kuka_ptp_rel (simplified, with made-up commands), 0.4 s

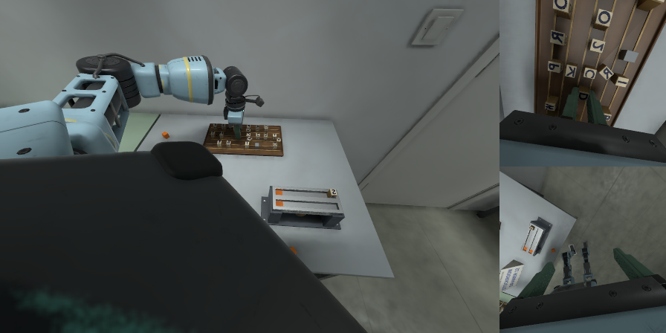R joints 148 35 -73 101 -57 115 -102, 402 -158 394, 0 0 -100, 0 -100 0, 110. L joints 113 75 -95 94 88 -79 -24, 481 491 28, 0 0 -100, -69 -72 0, 17. Torso joints 378. Base. Head 50 51. Camera 174 58 474, 41 48 -78, 76 -65 0

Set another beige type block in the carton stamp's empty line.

R: PTP_REL {A1 -0.03, A2 0.04, A3 0.00, A4 -0.01, A5 -0.03, A6 0.00, A7 -0.06}
L: PTP_REL {A1 3.24, A2 0.12, A3 3.19, A4 3.46, A5 1.06, A6 -6.30, A7 3.14}
L: GRIP(0.0)
